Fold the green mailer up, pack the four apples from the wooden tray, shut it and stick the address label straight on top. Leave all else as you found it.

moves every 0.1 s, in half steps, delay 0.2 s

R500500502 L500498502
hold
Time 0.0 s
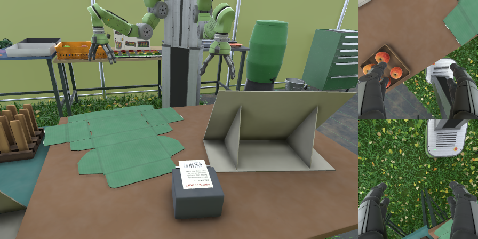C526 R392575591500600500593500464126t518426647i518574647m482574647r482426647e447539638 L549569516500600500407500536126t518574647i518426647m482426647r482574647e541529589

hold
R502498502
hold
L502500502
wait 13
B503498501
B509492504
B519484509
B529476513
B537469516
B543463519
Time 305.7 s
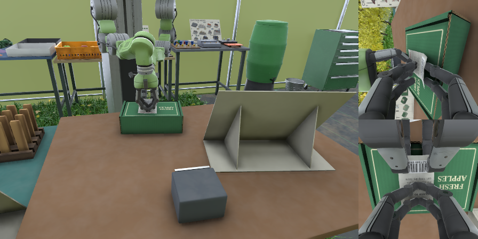C526 R472594471504600505599496509000t519495646i518505646m482505645r482495645e432542534 L470590489507556417495583555018t518520647i518485647m482485646r482520648e478561617

R498516504502502502500 L496476532t500489496i500514494m500514494r500482493
L496476530i500511495m500511495
L496476528t500492497i500505498m500505498r500487495
Rr500523488 L495478520t500495499i500498502m500499502r500491497
Rt499516492 L497482512t500497499i500495503m500495503r500494497
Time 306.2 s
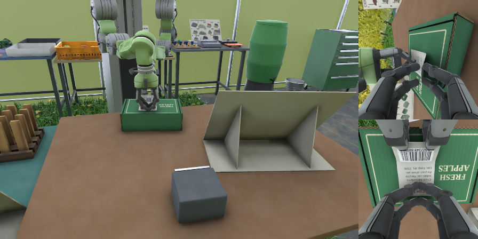C526 R472594471503600505600496509000t519496646i518505646m482505645r482495645e432542534 L470587495507556418495583556001t518515646i518498641m482498641r482514647e479560623

Lm500496503r500495498
Lt501497499i500497502m500497502r500495498
L499490504t501497499i500497502m500497502r500496498
R501520504 L503494504 B499498500
R507520505 L510494503t500501501 B497496500
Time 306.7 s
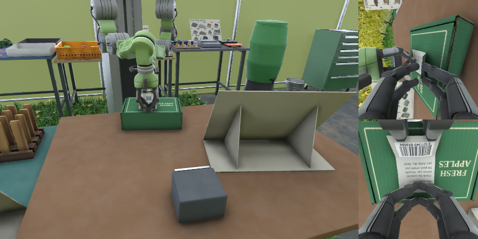C526 R472594471503600506600496508000t519496646i518505646m482505646r482495645e432542534 L470585497507556417495583556003t518513645i518494645m482494645r482516648e479560624

R515520506 L516494504 B495493500
R519520506 L522496503m500499500 B494491500
R523518507 L526498503t500502500i500492501m500493501r500501499 B493489500
R526518505 L528502502m500493501 B492489500
R528518506 L528500504 B492489500
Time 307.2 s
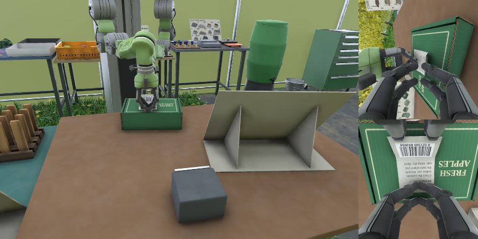C526 R472594471503600504600496508000t519495646i518505646m482506645r482496645e430542533 L470585497507556417495583555005t519514646i518492646m482492646r482511646e475560624

R523518507 L526500503 B493490500
R519518506 L522502501i500499500 B494491500
R515518506 L516500500 B495493500
R507518505 L510500501
hold
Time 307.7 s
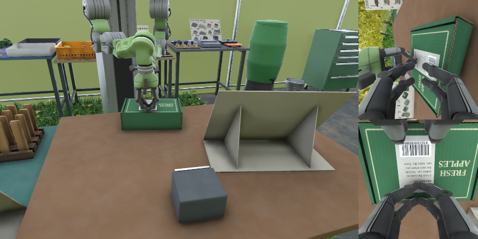C526 R472594471504600504600496508000t519495646i518505646m482506645r482496645e427541532 L469585497507556417495583556014t519515646i518485647m482485647r482515646e470560625

hold
hold
hold
hold
R500492500500500500500t500514492i500477487m500480489r500520489 L530492532508500501500
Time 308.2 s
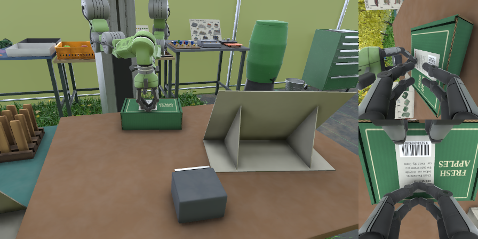C526 R472594471503600504600496508000t519495646i518505646m482505645r482496645e427541531 L470585497507556417495583556014t519515646i518485647m482485647r482515646e470560625

R501484504t500502497i500492495m500493496r500506496 L565486561516502502500
R503478521496500503500t500487500i500510499m500511500r500488500 L589478544524502501500
R503480541493500507500t500482501i500519500m500518501r500481501 L602474505528500502500
R502484549 L608470477528500502500
R500492548 L603476471528500502500
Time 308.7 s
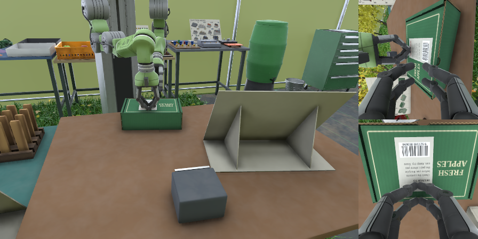C526 R473591473502600502600498508002t519489645i518507645m482509645r482491645e426540535 L484582504506566425495575565015t519515646i518485647m482485647r482516646e473555625

R498496548 L567484480518500500500
R496496546
R494502544 Le506542483
R497508540500500500500 Le504542484
R497518526
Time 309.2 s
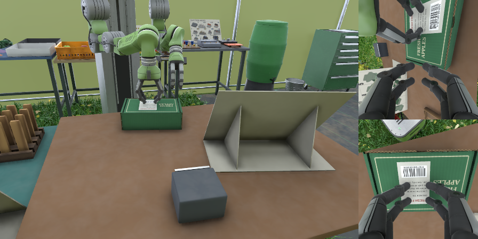C526 R473590485501600500600499508031t519477647i518524646m482524647r482476647e423541545 L501579499505577436494564577015t519515646i518485647m482485647r482516646e479549613

R498522514 Le506542483
R499524504 Le506542483
R500520502
hold
R499506504
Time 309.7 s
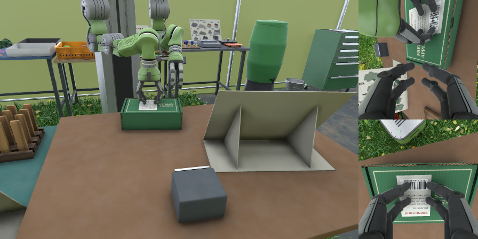C526 R472594489500600500600500508031t519477647i518524646m482523646r482476646e422544547 L501579500505577436494564576015t519515646i518485647m482485647r482516646e479549613

R501492496
R500478484
R503476462
R502488450
R501504458
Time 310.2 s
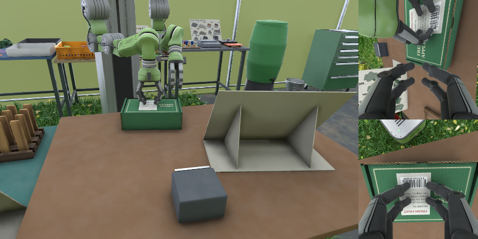C526 R473592487500600500600500508031t519477647i518524646m482524647r482476646e423542544 L501579500505577436494564576015t519515646i518485647m482485647r482516646e479549613

R501518476
R499520492 L500498502
R500514498
R500510502
R500506502
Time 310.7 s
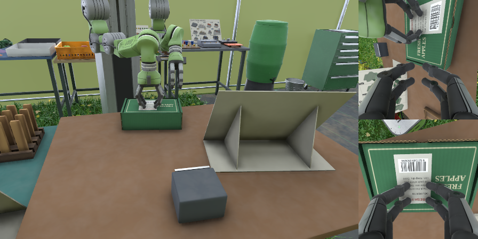C526 R473594479500600500600500508031t519477647i518524646m482523646r482476646e426542539 L501578500505576436494564576015t519515646i518485647m482485647r482516646e479549613

R499486504
R497466506r500500501
R498466504
hold
R499496504
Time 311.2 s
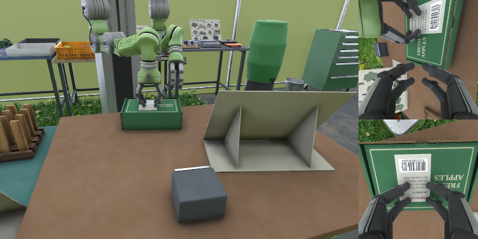C526 R473590479500600500600500508032t519477647i518524646m482524647r482476647e425540539 L501579499505577436494564576015t519515646i518485647m482485647r482516646e479549613

hold
hold
hold
L500500502
R498498504 L498500502
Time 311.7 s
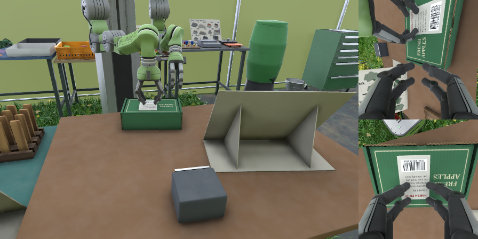C526 R473590479500600500600500508032t519477647i518524646m482524647r482476647e426540539 L501579500505577436494564576015t519515646i518485647m482485647r482516646e479549613

hold
hold
hold
R500500502 L500500502
Re502498498 Le500496500
R498500502e502494498 L499500504e500490500
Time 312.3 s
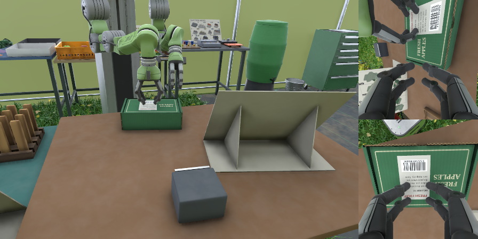C526 R473590480500600500600500508032t519477647i518524646m482524647r482476647e425540539 L501579500505577436494564576015t519515646i518485647m482485647r482516646e478549613

Re500488500 Le500484502
Re500488500 Le500482502
R500500502e500488500 L500500502e500484500
Re500492500 Le500488500
Re500494500 Le500490500
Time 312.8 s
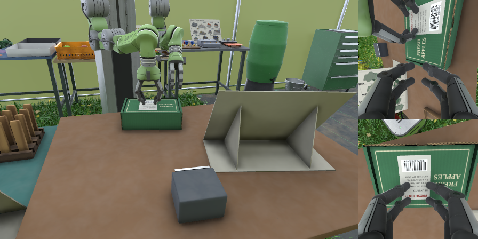C526 R473590479500600500600500508032t519477647i518524646m482524647r482476647e425537540 L501579500505577436494564576015t519515646i518485647m482485647r482516646e478546613

Re500496500 Le500492500
Re500496500 Le500494498
Re500496500 Le500496498
Le500490498
hold
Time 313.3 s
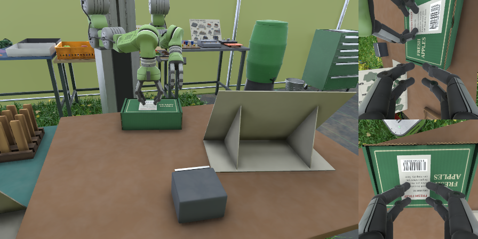C526 R473590479500600500600500508032t519477647i518524646m482524647r482476647e425536540 L501579500505577436494564576015t519515646i518485647m482485647r482516646e478544614

hold
hold
hold
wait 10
R483476504502500498500t500495500i500505500m500505500r500495500 L510492503t500506500i500494500m500494500r500506500
R469456506506500497500t500489500i500510500m500511500r500490500 L520486505t500512500i500489500m500488500r500511500e509508493
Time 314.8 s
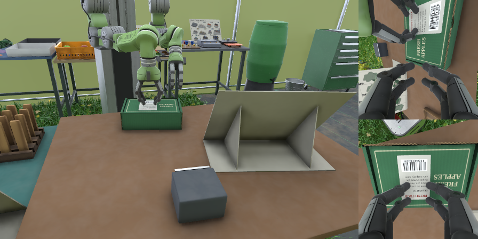C526 R473590479500600500600500508032t519477647i518524646m482524647r482476647e425535540 L501579500505577436494564576015t519515646i518485647m482485647r482516646e478543614

R461446507506500497500t500484500i500515500m500516500r500485500 L526482505t500516500i500484500m500483500r500516500e512516487
R457452507506500499500t500482500i500518500m500518500r500482500e480484499 L528484504t500517500i500482500m500481500r500518500
R453456504504500499500t500486500i500515500m500515500r500484500e480490499 L530482504t500518500i500481500m500481500r500519500
R449462502i500510500 L530484504i500485500m500486500r500514500
R447466501502500500500r500495499 L528484504i500491500r500509500
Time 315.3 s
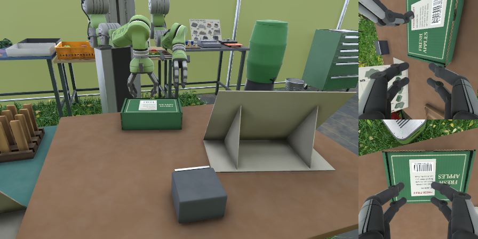C526 R463579481503600504600497508071t519456647i518543647m482543647r482457647e419531541 L507576500505577436494564576056t519537646i518465647m482464647r482535647e480544612

R445466501 L528484506
R444466499 L528484506e514516486
R450470500 L526486505e514520486
R468482500e493510495 L518490504e509504493
Le504494499
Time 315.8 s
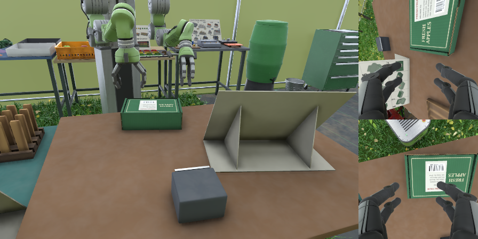C526 R451571480503600505600496508078t519453647i518547647m482547647r482452646e413529543 L514572501505577436494564576071t519544646i518456647m482456647r482544647e484546610

hold
hold
R499498504
hold
hold
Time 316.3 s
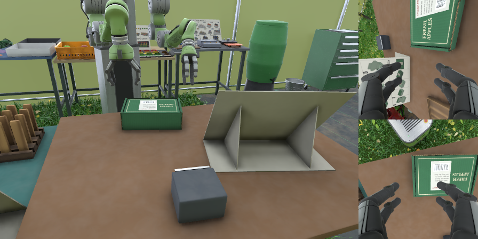C526 R448570480503600505600497508078t519453647i518547647m482547647r482452646e413530542 L516571501505577436494564576071t519544646i518456647m482456647r482544647e484545610

hold
hold
hold
hold
hold
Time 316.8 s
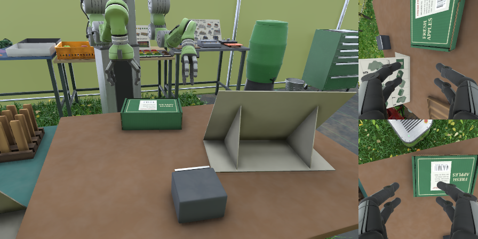C526 R448570480503600505600497508078t519453647i518547647m482547647r482452646e413530543 L516571501505577436494564576071t519544646i518456647m482456647r482544647e484545610

hold
hold
hold
hold
hold
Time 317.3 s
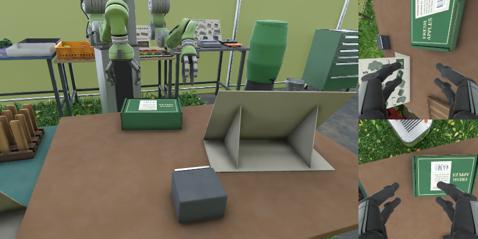C526 R448570480503600505600497508078t519453647i518547647m482547647r482452646e413530543 L516571501505577436494564576071t519544646i518456647m482456647r482544647e484545610

done
